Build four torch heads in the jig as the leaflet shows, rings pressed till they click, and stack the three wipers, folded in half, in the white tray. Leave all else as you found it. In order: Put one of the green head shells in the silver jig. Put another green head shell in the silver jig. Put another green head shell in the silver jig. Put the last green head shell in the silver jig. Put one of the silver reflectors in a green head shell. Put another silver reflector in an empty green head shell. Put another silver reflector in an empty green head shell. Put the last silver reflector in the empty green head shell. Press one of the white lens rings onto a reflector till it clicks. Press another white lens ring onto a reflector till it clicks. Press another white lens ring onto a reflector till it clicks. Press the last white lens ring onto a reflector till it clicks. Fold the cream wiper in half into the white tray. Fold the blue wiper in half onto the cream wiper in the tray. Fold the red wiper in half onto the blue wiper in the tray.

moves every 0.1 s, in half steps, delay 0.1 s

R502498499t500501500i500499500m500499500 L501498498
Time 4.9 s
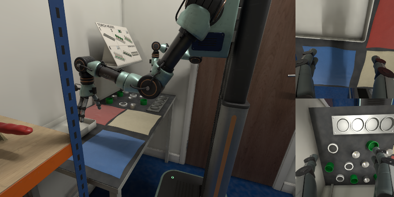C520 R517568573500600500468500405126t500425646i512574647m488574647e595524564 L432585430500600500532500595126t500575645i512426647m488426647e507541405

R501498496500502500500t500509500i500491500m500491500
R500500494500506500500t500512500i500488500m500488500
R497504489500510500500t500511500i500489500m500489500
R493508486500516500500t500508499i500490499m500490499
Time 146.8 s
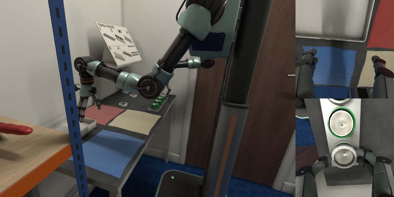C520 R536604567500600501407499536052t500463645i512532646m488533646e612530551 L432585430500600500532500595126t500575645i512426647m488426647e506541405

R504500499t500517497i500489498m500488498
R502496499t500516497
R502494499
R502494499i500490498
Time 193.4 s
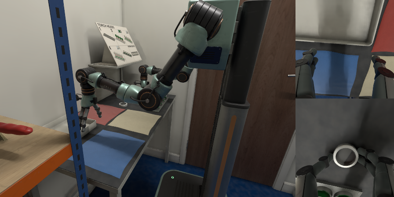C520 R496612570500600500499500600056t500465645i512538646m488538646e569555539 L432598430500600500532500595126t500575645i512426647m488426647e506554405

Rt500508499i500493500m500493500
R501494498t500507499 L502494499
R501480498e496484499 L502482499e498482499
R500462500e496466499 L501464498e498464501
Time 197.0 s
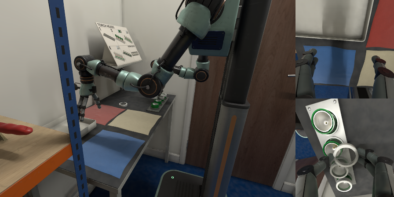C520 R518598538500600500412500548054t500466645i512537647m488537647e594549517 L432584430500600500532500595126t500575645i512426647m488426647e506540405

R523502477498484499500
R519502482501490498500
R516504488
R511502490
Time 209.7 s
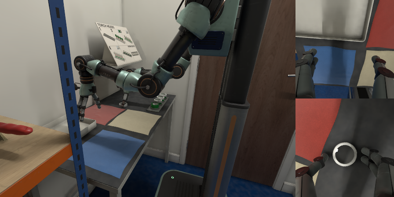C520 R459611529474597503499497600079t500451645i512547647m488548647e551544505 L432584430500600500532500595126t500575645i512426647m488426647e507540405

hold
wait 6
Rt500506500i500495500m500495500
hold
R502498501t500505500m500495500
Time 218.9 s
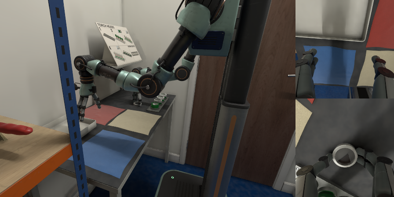C520 R485612534500600500461500592054t500464646i512535646m488536646e560547509 L432584430500600500532500595126t500575645i512426647m488426647e507540405

R502472501e496472501 L502472501e498472501
R502456501e496460501 L500456500e496458501
R502448499e496456501 L502450499e496456501
R502450499e496458501 L502450499e496456499
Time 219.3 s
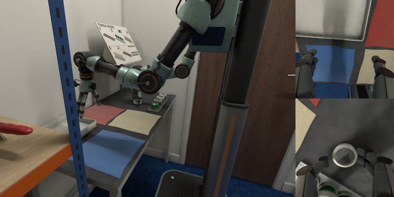C520 R485606535500600500461500592054t500464646i512534646m488535646e560542509 L432579430500600500532500595126t500575645i512426647m488426647e506535405

R501460498e496458501 L502460499e498458499
R500474500e496464501 L502474499e498464499
L502492499
hold
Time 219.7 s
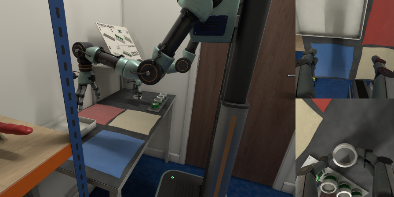C520 R485598534500600500461500592054t500464646i512534646m488535646e560534509 L432570430500600500532500595126t500575645i512426647m488426647e507526405

hold
hold
hold
R507498496500496500500
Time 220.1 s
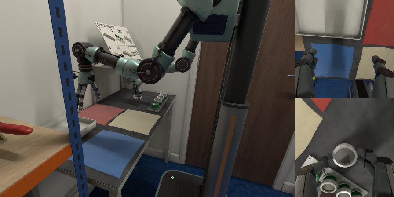C520 R485598535500600500461500592054t500464646i512534646m488535646e560534509 L432570430500600500532500595126t500575645i512426647m488426647e507526405

R512498493500492500500
R518498488500486500500
R525496484500480500500
R532496480500476500500
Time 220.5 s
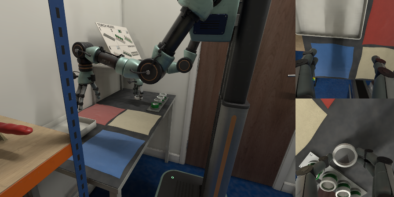C520 R487598533500600500454500589054t500464646i512534646m488535646e562534508 L432570430500600500532500595126t500575645i512426647m488426647e507526405

R538496475500470500500
R540496475500468500500
R540496475500468500500
R540498475500468500500
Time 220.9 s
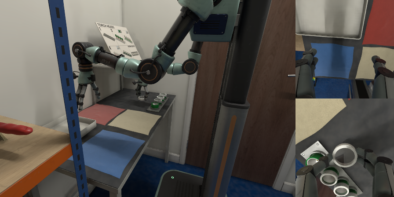C520 R495597528500600500435500576054t500464646i512534646m488535646e570536503 L432570430500600500532500595126t500575645i512426647m488426647e507526405

R542498474500468500500
R544498475500468500500
R544498475500468500500
R544500477500470500500
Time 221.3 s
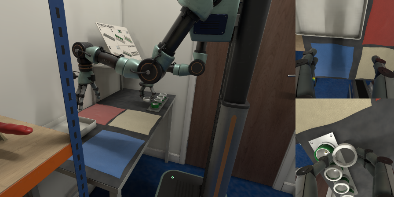C520 R504597522500600500419500558054t500464646i512534646m488535646e579536497 L432570430500600500532500595126t500575645i512426647m488426647e507526405

R544500477500470500500
R541500478500476500500
R536502481501480498500
R529504485501488498500
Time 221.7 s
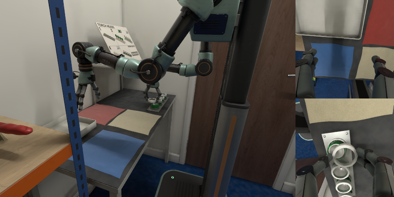C520 R513598518500600500408500540054t500464646i512534646m488535646e587536490 L432570430500600500532500595126t500575645i512426647m488426647e506526405

R522504487500494500500
R514502493
R509502496
hold
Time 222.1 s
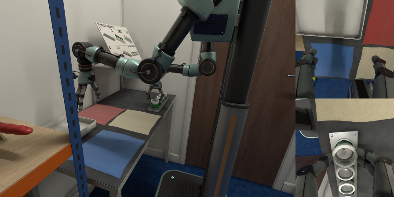C520 R517599515500600500407500536054t500464646i512534646m488535646e591535487 L432570430500600500532500595126t500575645i512426647m488426647e506526405

hold
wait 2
R502500499
R502502499
R502506499
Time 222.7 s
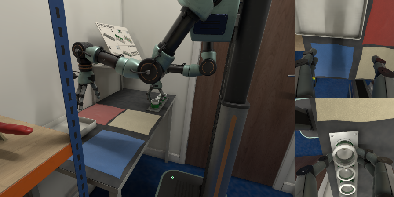C520 R517599515500600500407500536054t500464646i512534646m488535646e592535487 L432570430500600500532500595126t500575645i512426647m488426647e506526405

R502508501
R502508501
R502508501
R502510499
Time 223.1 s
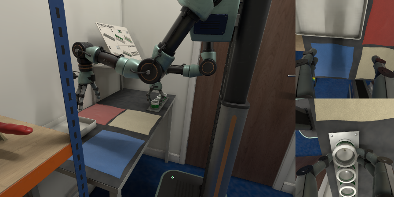C520 R517601515500600500407500536054t500464646i512534646m488535646e592535487 L432570430500600500532500595126t500575645i512426647m488426647e506526405

R502508499
R502504501
R502502501
R500502500
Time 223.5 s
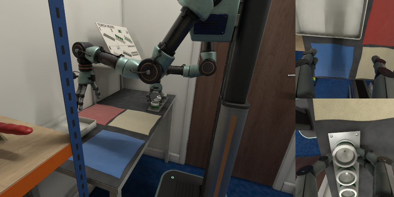C520 R518603515500600500407500536054t500464646i512534646m488535646e592535488 L432570430500600500532500595126t500575645i512426647m488426647e506526405

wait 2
R502498499
hold
Rt500511498i500492499m500491499
Rt500521495i500485497m500484497
Rt500530491i500478495m500477495
hold
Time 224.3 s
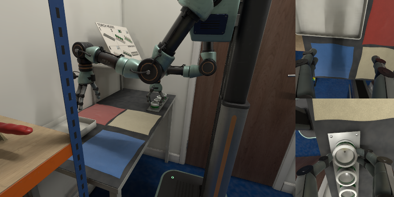C520 R517603515500600500407500536053t500465645i512534646m488535646e592535488 L432570430500600500532500595126t500575645i512426647m488426647e506526405

Rt500529490i500477494m500476494
R502500501
hold
R502502501
R500504500
R500504500
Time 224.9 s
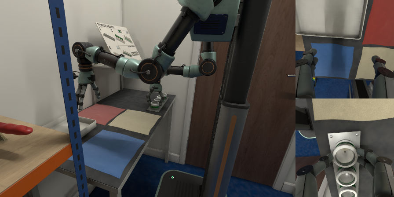C520 R517603515500600500407500536052t500466645i512534646m488535646e592535488 L432570430500600500532500595126t500575645i512426647m488426647e506526405

R502506501
R502508501
R502508501
R502510501
R502512501
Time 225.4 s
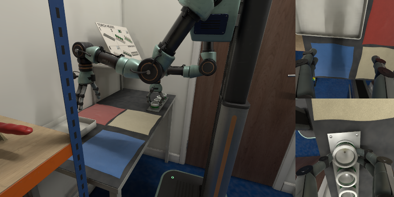C520 R517604515500600501407500536052t500465645i512533646m488535646e592535488 L432570429500600500532500595126t500575645i512426647m488426647e506526405

R502514501
hold
R502516501
hold
R504516499
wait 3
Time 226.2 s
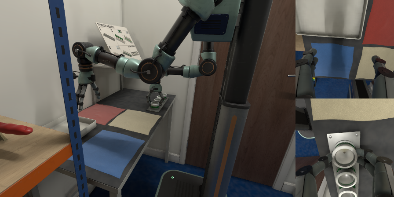C520 R517604515500600501407499536052t500464644i512533646m488534646e591535488 L433570429500600500532500595126t500575645i512426647m488426647e506526405

hold
Rt500526494i500482497m500481497
Rt500523495i500484497m500483497
R504512499t500521496i500486498m500485498
R504510499t500519496i500487498m500486498
R504506499t500518497i500488499m500487499
R504502499t500517497i500489499m500488499
R504498499
R502496499t500516497
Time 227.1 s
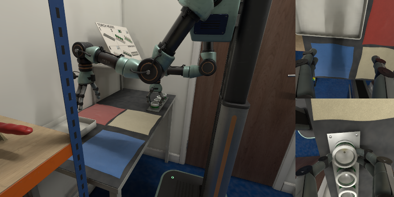C520 R517604515500600501407500536053t500464645i512533646m488535646e592535488 L432570430500600500532500595126t500575645i512426647m488426647e506526405

R502494501
R502494501t500515498
R502494501
Rm500488498
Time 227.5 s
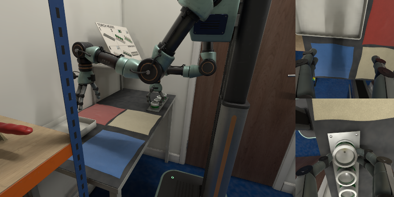C520 R517603515500600500407500536053t500464645i512534647m488535647e592535488 L432570430500600500532500595126t500575645i512426647m488426647e506526405

Rt500515497i500489498
R502498499
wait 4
R500500500
R500502500
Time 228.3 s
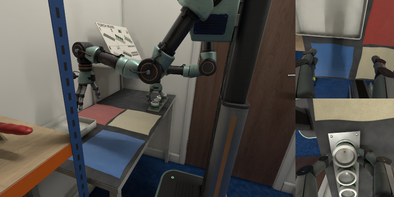C520 R517603515500600500407500536053t500464646i512533647m488535647e592535488 L432570430500600500532500595126t500575645i512426647m488426647e506526405

R502502501
R502502501
hold
R501500498
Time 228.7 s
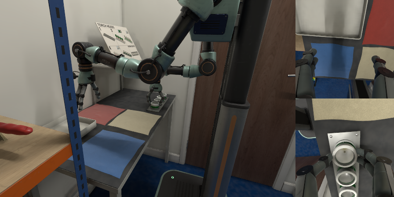C520 R517603515500600500407500536053t500464646i512533647m488535647e592535488 L432570430500600500532500595126t500575645i512426647m488426647e506526405

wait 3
Rt500508499i500494499m500494499
Rt500501500i500499500m500499500
Rt500498500i500502500m500502500
Rt500497500i500503500m500503500
R502500501t500496500i500504500m500504500
Rt500492500i500509500m500508500
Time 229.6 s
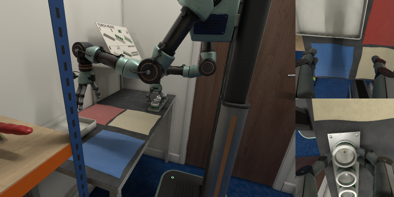C520 R517603515500600500407500536058t500461646i512536647m488537647e592535488 L432570430500600500532500595126t500575645i512426647m488426647e506526405

Rt500490500i500512500m500511500
Rm500509500
hold
hold
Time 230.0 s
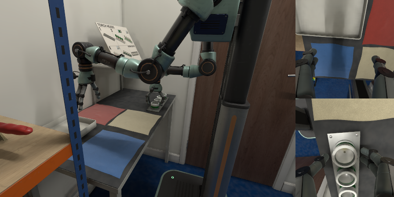C520 R517604515500600500407500536078t500452646i512547647m488547647e592535488 L432570430500600500532500595126t500575645i512426647m488426647e506526405

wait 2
R502494501 L502494501
R502484501e498486501 L502482501e498484499
R502468499e498468501 L502468501e498466499
R502456499e498458501 L502454499e498456499
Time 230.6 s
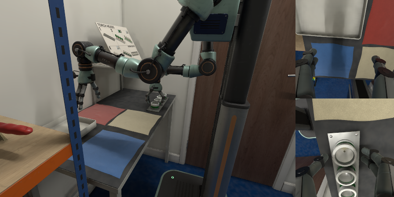C520 R517602515500600500407500536080t500451646i512548647m488548647e592534488 L432569430500600500532500595126t500575645i512426647m488426647e506525405

R502446499e498458499 L502446499e498456501
R502448499e498460499 L502448499e498458501
R502456501e498460501 L502456501e498458501
R502460501e497460503 L502460501e498458499
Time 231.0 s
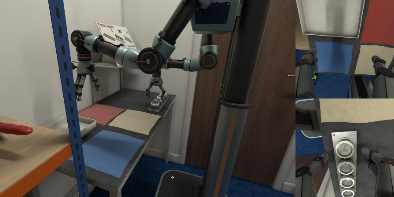C520 R517591515500600500407500536080t500451646i512548647m488548647e592524487 L432558430500600500532500595126t500575645i512426647m488426647e506516405

R500458500e497458503 L502458501e498456499
R501458498e498458501 L502456499e500456500
R502460499e498460501 L502460499e500458500
R502468501e498460506 L502468499e500460500
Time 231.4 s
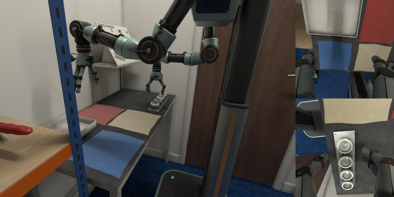C520 R517583515500600500407500536080t500451646i512548647m488548647e592515487 L432549430500600500532500595126t500575645i512426647m488426647e506506405

R502484501e498474506 Le500474500
L502494501
L502498501
hold
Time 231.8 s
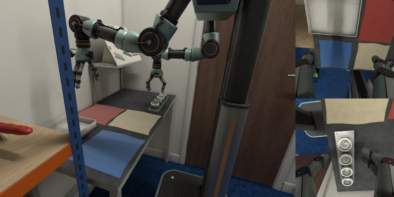C520 R517579515500600500407500536080t500451646i512548647m488548647e592510488 L432545429500600500532500595126t500575645i512426647m488426647e506501405

hold
R502498499t500503500i500497500m500498500 L506500502502504501500t500497500i500503500m500503500
R501500496498500501500t500512500i500489500m500490500 L510504503502508501500t500489500i500511500m500511500
R495502495t500512500i500488500m500488500 L515510504501512502500t500488500i500512500m500512500
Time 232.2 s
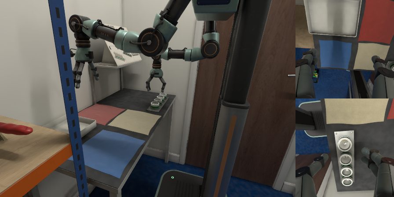C520 R517579515500600500407500536079t500451646i512548647m488548647e592510488 L433546430500600500533500594126t500575646i512427647m488427647e507501405

R493504494498498501500i500488500m500488500 L521518506503518503500t500489500i500511500m500511500
R490504491495498503500i500495500m500495500 L527526507503524503500t500492500i500511500m500511500
R490506489493500502500t500504500i500496500m500495500 L529528508505530503500t500494500i500511500m500511500
R489508489495500503500t500504499 L532530511505532503500t500495500i500511500m500511500
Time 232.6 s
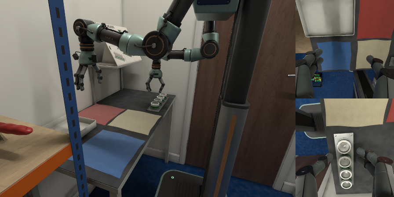C520 R515580514499600498406500535056t500463646i512535647m488536647e590510488 L436550431499600502545499589103t500561646i512441647m488441647e512504404

R489506489495500505500t500503500 L532530511505532503500t500494500i500511500m500511500
R489506489495500505500t500504499i500496499m500496499 L532532511505532503500t500493500i500511500m500511500
R488506491495500503500t500500501i500499500m500499500 L533532509505532503500t500492500i500511500m500511500
R489506489493500502500t500499500 L531530508505530503500t500492500i500512500m500512500
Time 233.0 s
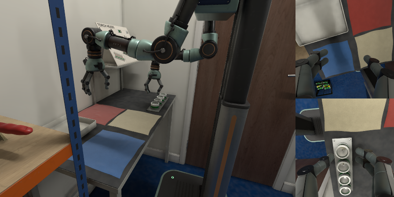C520 R513582511496600493407499536049t500466645i512533647m488533647e589510489 L443557434497600507566497575083t500554646i512454647m488454647e519507404

R489508489493500504500m500501500 L530530510505530503500t500491500i500510500m500510500
R489508489495500505500 L530530510505530503500t500491500i500505500m500505500
R489506489495500503500 L532532511505532503500t500491500i500503500m500503500
R489506489495500503500 L532530511506532502500t500491500i500502500m500502500
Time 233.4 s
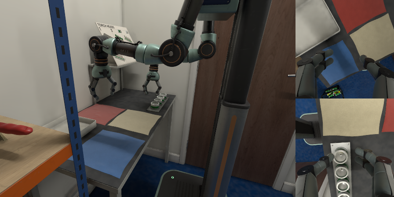C520 R509584509494599489407498536050t500466645i512533647m488533647e587510490 L449564436497599511582496558062t500544646i512465647m488465647e526509403

R487506488495500503500 L533532509506532502500t500497499i500505499m500505499
R487508488493500502500 L531532508505530503500t500488498i500511498m500511498
R489508489493500504500 L532532511505530503500t500497499i500502499m500502499
R490508489495500505500 L532530511505532503500t500498500i500497500m500497500
